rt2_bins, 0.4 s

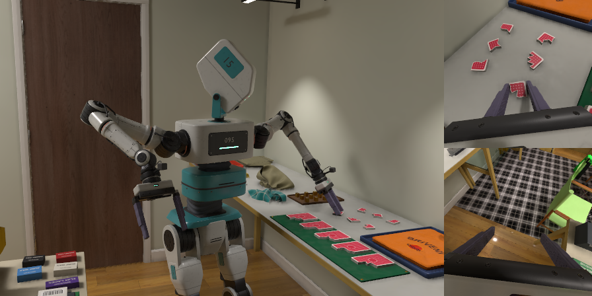R 383 -420 165, 57 0 -82, 0 -100 -1, 128. L 257 612 20, 51 25 -82, 44 -90 0, 48. Base. Camera 1537 -1008 664, -81 56 -17, 57 82 2

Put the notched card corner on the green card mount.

0 128 128 128 128 128 128 1 128 129 126 129 127 128 189 128 128 128
